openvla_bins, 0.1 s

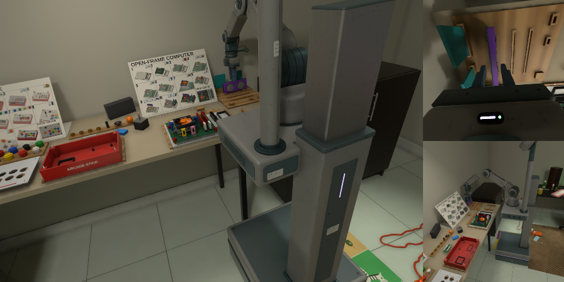R 124 -362 1418, 11 85 52, 32 46 -82, 33. Base. Camera 544, -11 -85 -52

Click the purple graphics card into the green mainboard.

129 132 130 128 128 128 75 128 128 128
